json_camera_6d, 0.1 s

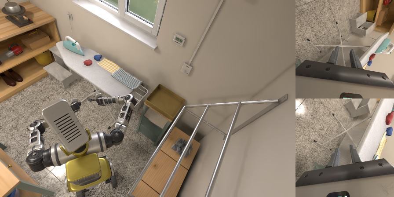R -473 -2 1522, -38 -12 92, -15 -97 -19, 31. L -661 40 1448, -38 -13 92, -14 -97 -20, 33. Base. Camera 2195, 18 -57 -80
{"right": {"position": [-0.473, -0.002, 1.522], "rotation": [-0.912, 0.209, -0.352, -0.149, -0.970, -0.191], "gripper": 0.031}, "left": {"position": [-0.661, 0.040, 1.448], "rotation": [-0.914, 0.204, -0.351, -0.142, -0.970, -0.195], "gripper": 0.033}, "base": [0.000, 0.000, 0.000]}

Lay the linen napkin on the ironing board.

{"right": {"position": [-0.478, 0.012, 1.542], "rotation": [-0.912, 0.209, -0.352, -0.149, -0.970, -0.191], "gripper": 0.031}, "left": {"position": [-0.666, 0.055, 1.469], "rotation": [-0.914, 0.204, -0.352, -0.142, -0.971, -0.195], "gripper": 0.033}, "base": [0.000, 0.000, 0.000]}
